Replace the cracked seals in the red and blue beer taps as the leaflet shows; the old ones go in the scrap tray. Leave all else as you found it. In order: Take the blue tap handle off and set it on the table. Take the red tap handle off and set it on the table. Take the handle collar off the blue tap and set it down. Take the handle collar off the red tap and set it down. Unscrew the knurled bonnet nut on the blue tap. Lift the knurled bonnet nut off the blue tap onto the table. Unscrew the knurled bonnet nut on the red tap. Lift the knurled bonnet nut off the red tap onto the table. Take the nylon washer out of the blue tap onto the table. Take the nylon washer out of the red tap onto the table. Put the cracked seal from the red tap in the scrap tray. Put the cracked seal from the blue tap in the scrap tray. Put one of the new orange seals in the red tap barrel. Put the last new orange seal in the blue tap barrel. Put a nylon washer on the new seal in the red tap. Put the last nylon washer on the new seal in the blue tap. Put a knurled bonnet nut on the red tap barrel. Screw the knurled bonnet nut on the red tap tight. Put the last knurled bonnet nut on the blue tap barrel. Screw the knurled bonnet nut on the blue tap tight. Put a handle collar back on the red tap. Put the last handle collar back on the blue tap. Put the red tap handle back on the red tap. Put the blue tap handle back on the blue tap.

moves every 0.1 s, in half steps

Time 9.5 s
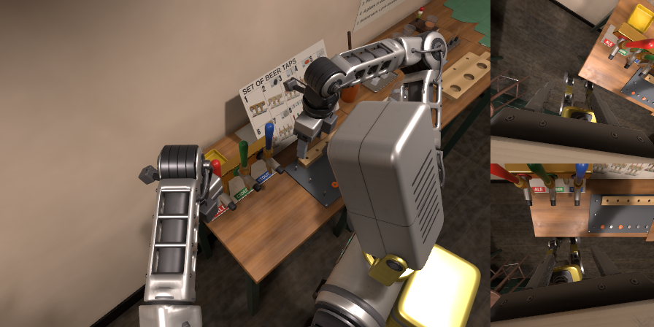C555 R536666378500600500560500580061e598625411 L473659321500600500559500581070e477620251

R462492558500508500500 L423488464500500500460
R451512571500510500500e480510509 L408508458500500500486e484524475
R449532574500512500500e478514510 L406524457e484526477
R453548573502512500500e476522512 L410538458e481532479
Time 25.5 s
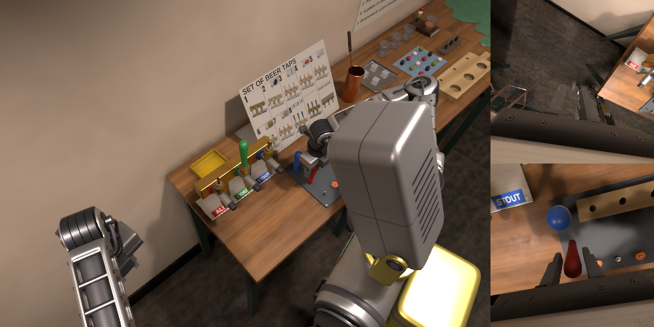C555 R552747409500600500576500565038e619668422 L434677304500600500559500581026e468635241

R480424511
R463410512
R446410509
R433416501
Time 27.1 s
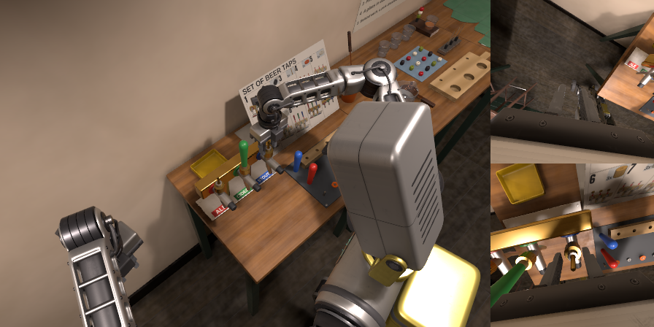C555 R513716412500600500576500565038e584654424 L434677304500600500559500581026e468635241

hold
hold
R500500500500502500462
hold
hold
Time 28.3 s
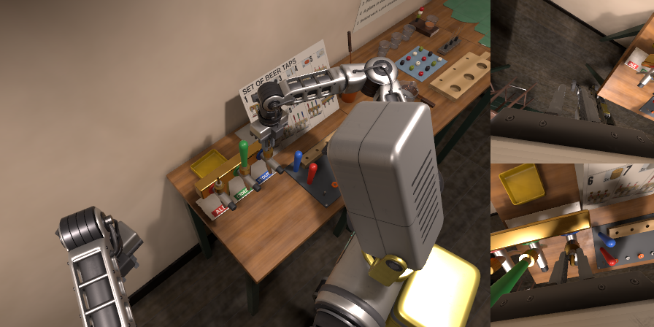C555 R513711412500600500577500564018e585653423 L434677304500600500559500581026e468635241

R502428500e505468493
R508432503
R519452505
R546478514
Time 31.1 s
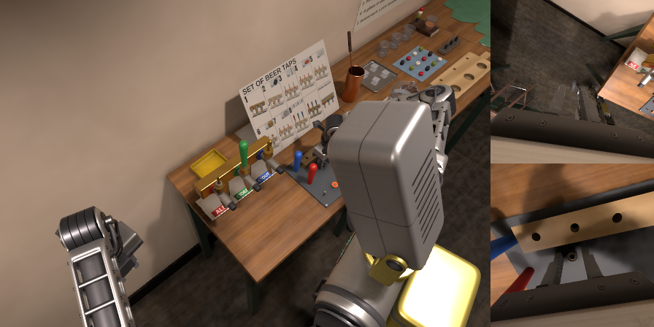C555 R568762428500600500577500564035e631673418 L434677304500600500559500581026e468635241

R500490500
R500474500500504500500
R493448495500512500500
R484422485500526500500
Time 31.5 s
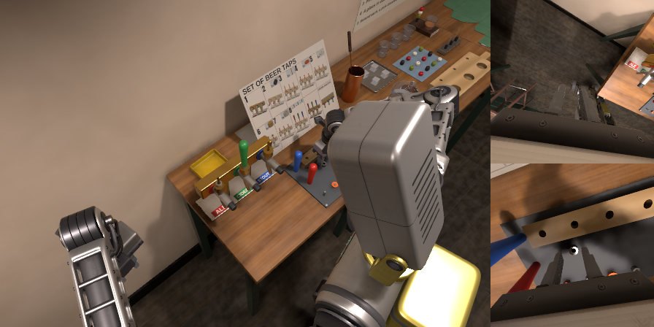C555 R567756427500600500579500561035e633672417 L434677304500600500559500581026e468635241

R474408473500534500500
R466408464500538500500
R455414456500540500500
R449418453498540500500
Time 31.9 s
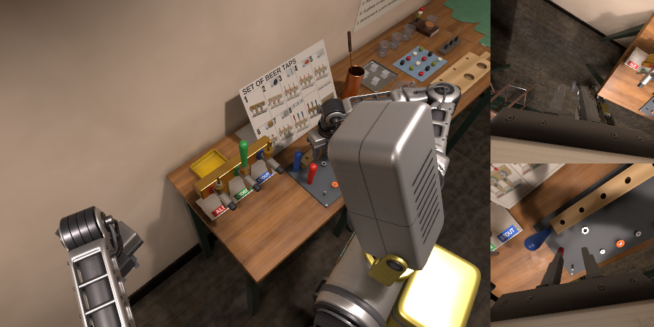C555 R558734419500600501594500534035e631670417 L434677304500600500559500581026e468635241

R444424448498538500500e445472523
R440430445500538500500e435464525
R437434444500540500500e423460523
R433438444498540500500
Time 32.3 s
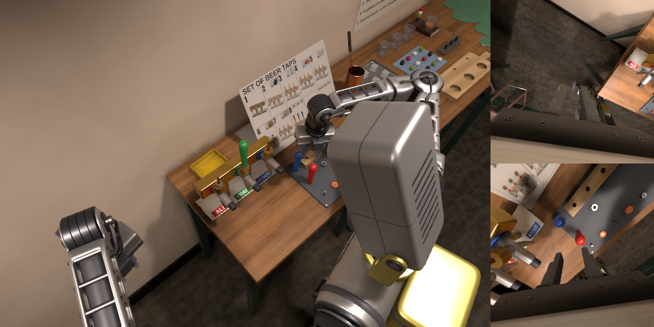C555 R545719407500600501600500506035e618664423 L434677304500600500559500581026e468635241

R426440445498540500500
R424446446500540500500
R420450448500540500500
R417454449500540502500e402454489
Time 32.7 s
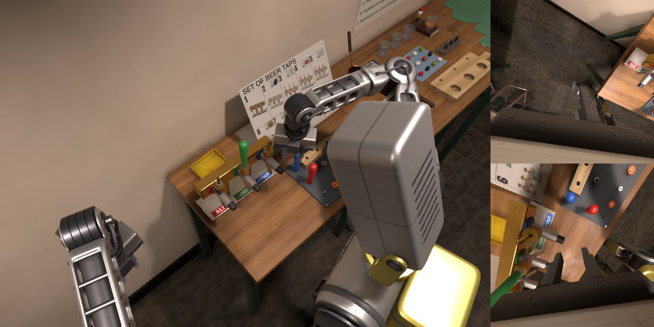C555 R528707396501600501597500476035e597654425 L434677304500600500559500581026e468635241

R413458451500540502500e402452479
R410462454500538502500
R406468457500538500500
R403474461500540500500
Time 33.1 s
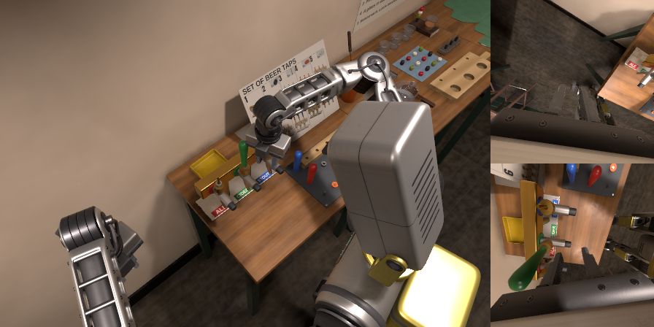C555 R508700386501600501586500449035e575646419 L434677304500600500559500581026e468635241

R400482467500540502500
R397488472500538502500
R394500480500538502500
R395514488500538502500
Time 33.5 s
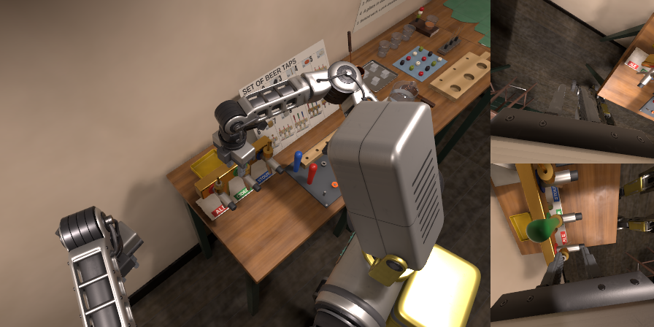C555 R486698380501600500568500427035e555644408 L434677304500600500559500581026e468635241

R414530495500534502500
R443548500500528500500
R471562503502518500500
R487568504502508502500e490526500
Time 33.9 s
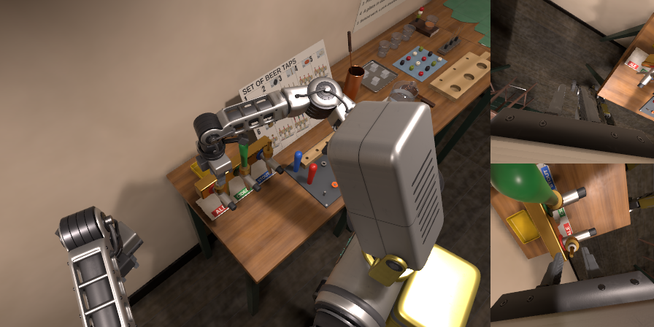C555 R475709380501600500554500416035e544649401 L434677304500600500559500581026e468635241

R498560502e497520506
R502540502
R502520502
R500506500
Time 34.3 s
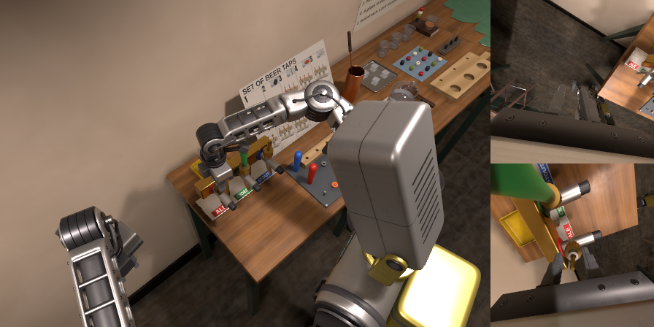C555 R475716380500600501553500415035e543653402 L434677304500600500559500581026e468635241

hold
hold
R500500500500500500464
hold
hold
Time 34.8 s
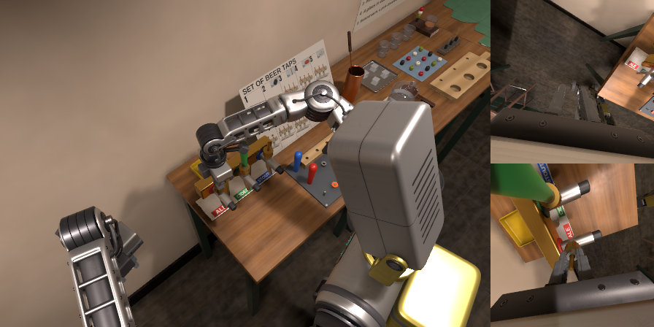C555 R475716380500600501553500415017e543653402 L434677304500600500559500581026e468635241

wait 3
R500492500
R500478500
R500454500
R500428500
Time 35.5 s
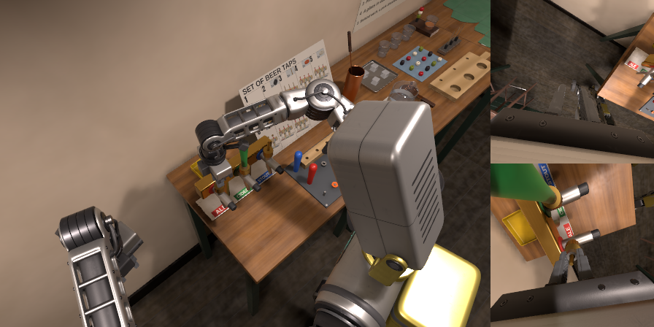C555 R475711380500600501553500416017e544651401 L434677304500600500559500581026e468635241

R508424501500504500500
R520438499500510500500
R546460504500518500500
R578480509500526500500
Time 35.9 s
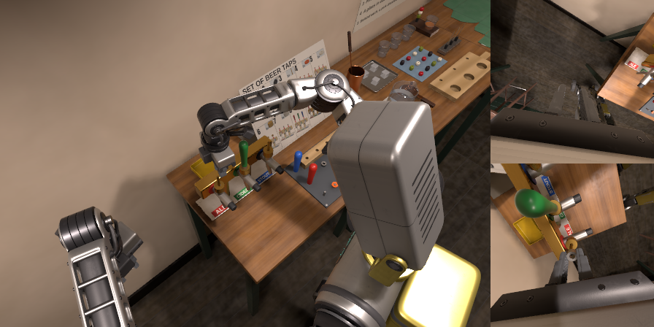C555 R480698380500600501547501412017e549644403 L434677303500600500559500581026e468635241

R601498513498532500500
R609514517498534498500e590486552
R608526521500534498500
R606532522500534498500
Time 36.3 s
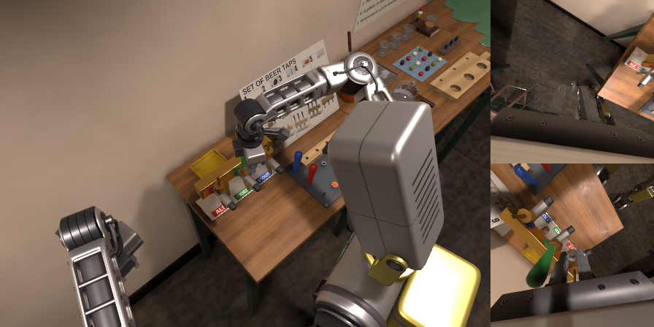C555 R502700384500600501525501403017e568641414 L434677304500600500559500581026e468635241

R603538526498536498500
R600542529498536500500
R598546531500534500500
R596550533500534498500
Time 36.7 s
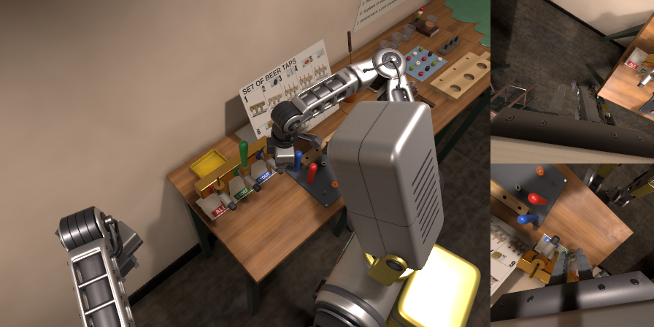C555 R524709390499600500499500400017e588646422 L434677304500600500559500581026e468635241

R591554536500534498500
R589556538500534498500e598540507
R585560539500534500500
R580562542500534500500
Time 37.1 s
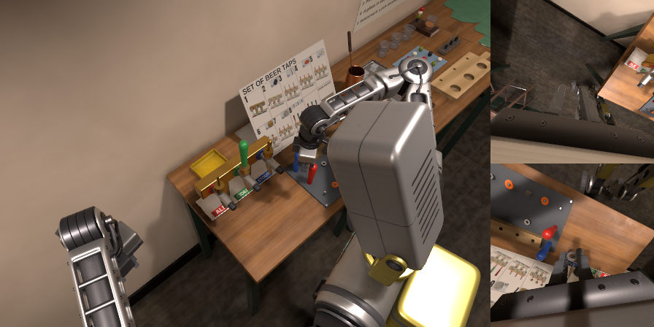C555 R543721397500600500473500404017e610655423 L434677304500600500559500581026e468635241

R578566544500534498500
R575568545500534498500
R571570547500534500500
R567574548500534500500
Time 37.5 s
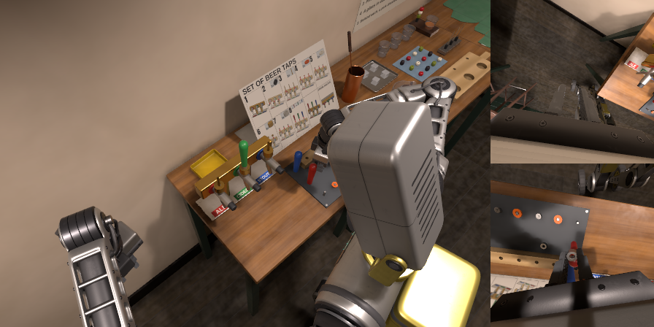C555 R558734406500600499452500412017e630668418 L434677304500600500559500581026e468635241

R563578549502536500500
R556582550502536500500
R547580543500532500500
R533574532500526500500
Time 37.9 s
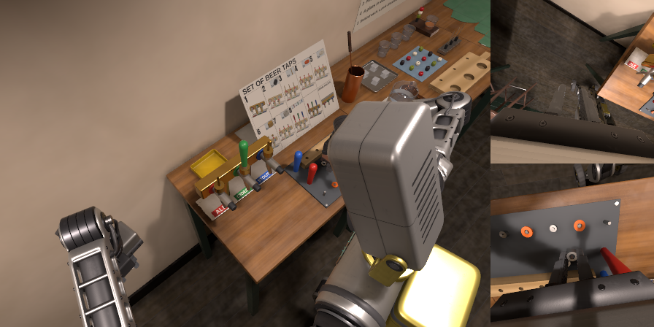C555 R572753417500600499429499430017e640674412 L434677304500600500559500581026e468635241

R517556519502518500500
R505536507
R500518502500502500500
hold
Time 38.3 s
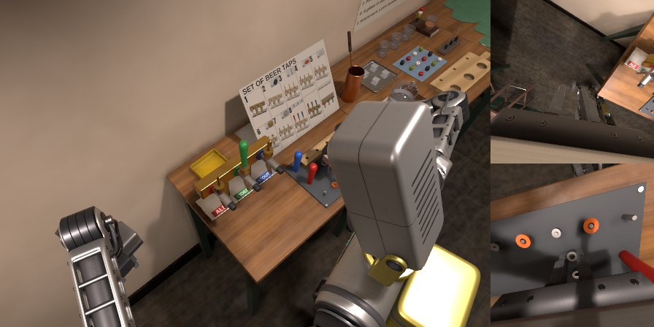C555 R574762419500600500424500436017e638674413 L434677304500600500559500581026e468635241

hold
R500500500500500500527
hold
hold
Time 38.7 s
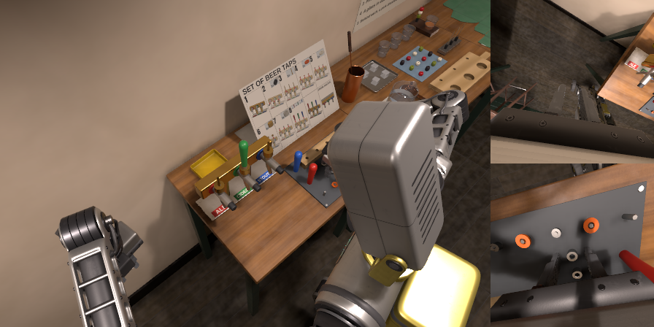C555 R574762419500600500423500436044e638674413 L434677304500600500559500581026e468635241

hold
R500498500
R498484500500502500500
R496468499500506500500
R490452498500518500500
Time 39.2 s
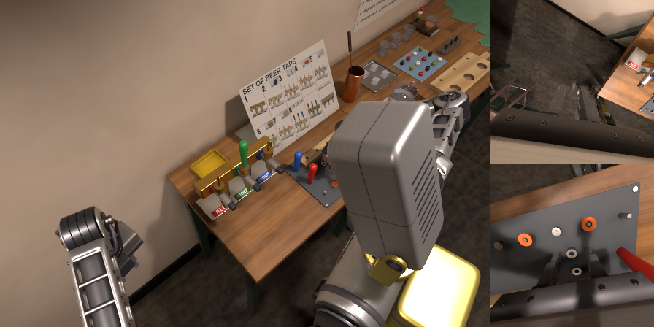C555 R574759419500600500422500437044e639674412 L434677304500600500559500581026e468635241

R484442499500530500500
R473438501500536500500
R467440502500538500500
R461442503500538500500
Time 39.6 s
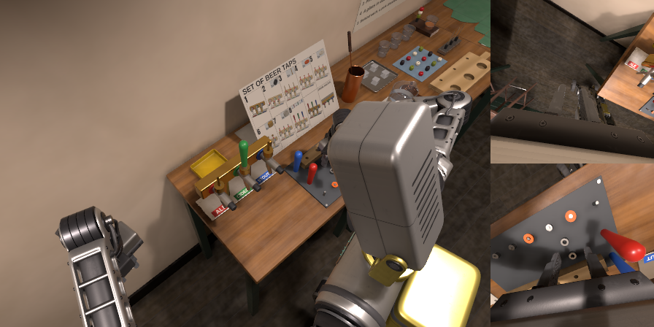C555 R569746420500600500409500459044e639673413 L434677304500600500559500581026e468635241

R461446505498536500500
R458448507498536500500
R456448509500536500500
R454448510500536500500
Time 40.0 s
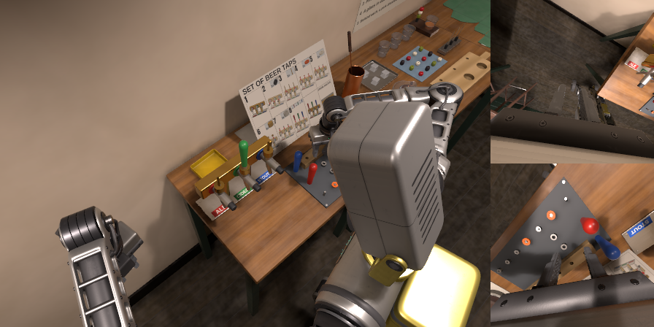C555 R561735421500600499402500481044e631669417 L434677304500600500559500581026e468635241

R454452510500536500500
R452454510500538500500
R448456507500538500500e448486519
R444458507500536500500e448486517
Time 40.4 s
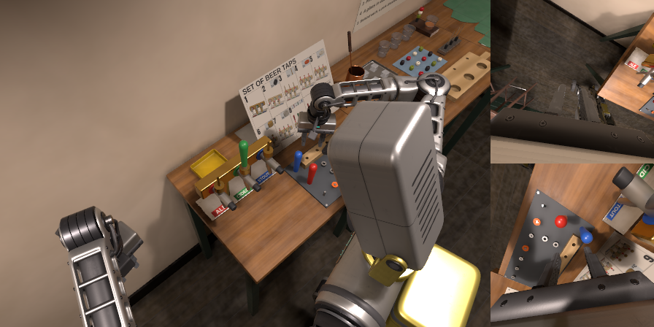C555 R549724423500600500401500513044e621665422 L434677304500600500559500581026e468635241

R445464503500536500500e443478514
R441468500500536500500
R438474493500536500500
R437480487500536500500
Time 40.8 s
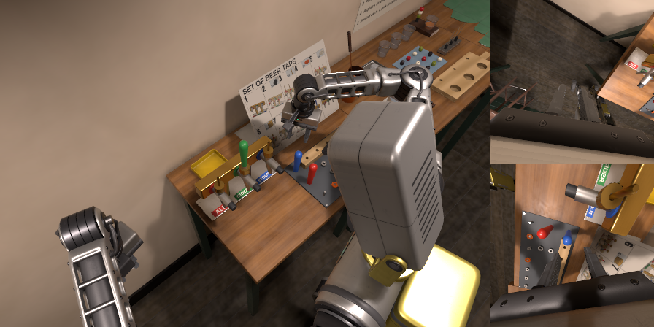C555 R536717423500600500408500539044e608660424 L434677304500600500559500581026e468635241

R436486483500538500500
R437492477500538500500
R438498471500536500500
R441504465500536502500
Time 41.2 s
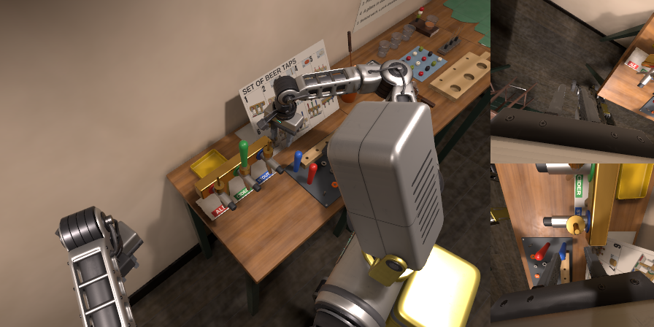C555 R523715418501600500422501563044e594657425 L434677304500600500559500581026e468635241

R445508464500534502500
R460512473500526500500
R477514482500518500500
R489518492
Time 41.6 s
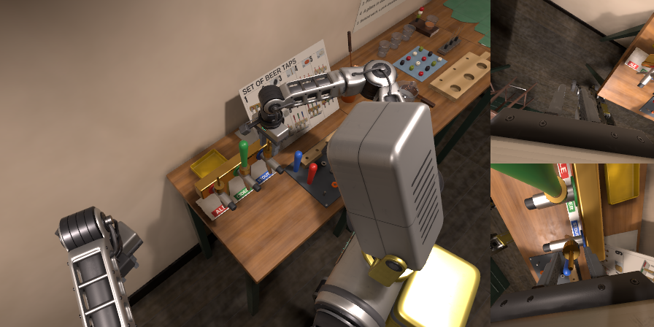C555 R514717413500600500436500577044e585657424 L434677304500600500559500581026e468635241

R496518497
R500512500e500498500
hold
hold
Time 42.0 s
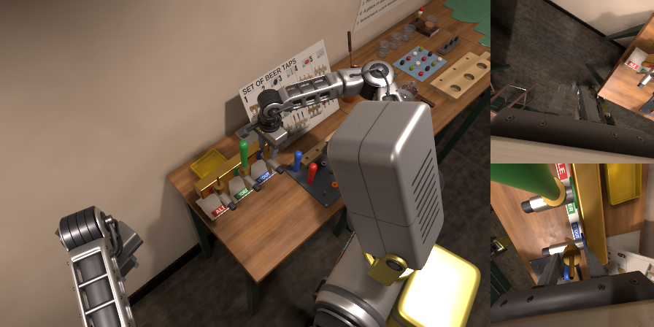C555 R513720412500600500437500578044e584657424 L434677304500600500559500581026e468635241

hold
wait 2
R500500500500500500460
R500500500500500500460
R500500500500500500460
